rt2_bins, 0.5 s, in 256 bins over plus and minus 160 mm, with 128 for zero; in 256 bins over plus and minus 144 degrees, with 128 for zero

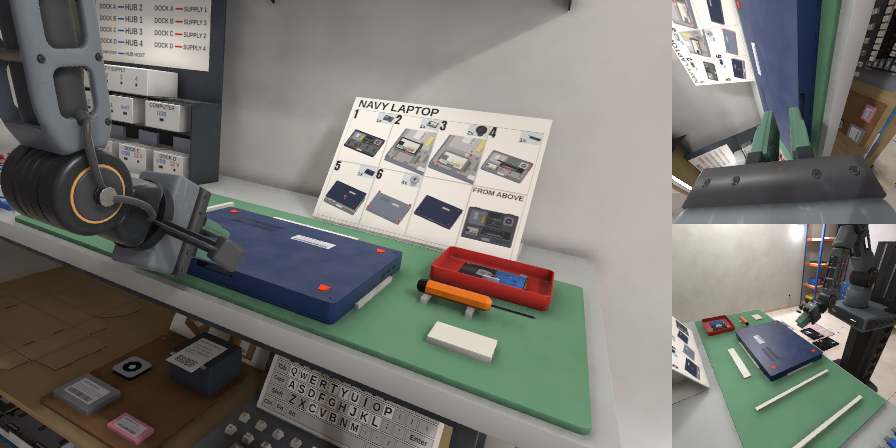R 507 99 76, 86 18 -47, -44 -18 -88, 16. Base. Camera 190 -317 257, 78 57 -27, 61 -78 12

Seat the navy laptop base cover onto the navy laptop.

0 135 137 105 134 119 125 211 128 128 128
